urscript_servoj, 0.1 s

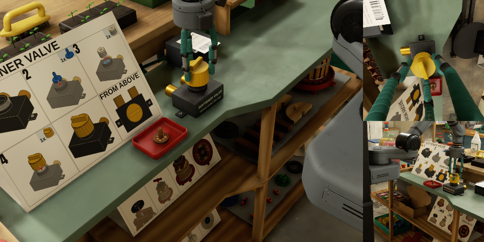R joints 35 -37 42 97 -13 49 -136, 586 -74 110, 0 0 -100, -81 -58 0, 63. Torso joints 749. Base. Camera -39 615 712, 55 -54 -64, -74 -67 -6
servoj([0.6051, -0.6443, 0.7308, 1.6875, -0.2217, 0.8472, -2.3757])
rq_move(130)
set_torso([0.749])
set_base([0.000, 0.000, 0.0000])

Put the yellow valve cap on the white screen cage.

servoj([0.6052, -0.6441, 0.7448, 1.6869, -0.2171, 0.8314, -2.3711])
rq_move(149)
set_base([0.000, 0.000, 0.0001])
